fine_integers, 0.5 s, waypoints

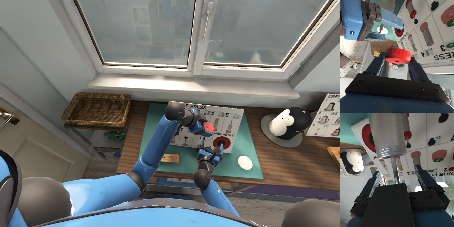R 418 -188 197, 87 -32 -37, 35 94 0, 94. L 446 -143 307, 17 -68 -71, 97 24 0, 64. Base. Camera 102 5 882, 58 4 -81, 7 -100 0
41757,-18842,19714,3478,19296,-2292,9400,44611,-14284,30689,15171,19277,-6200,6438,0,0,0

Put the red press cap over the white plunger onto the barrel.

38862,-17794,6343,3418,19385,-2354,9400,38970,-17527,25444,15733,18860,-6471,5465,-8,8,3
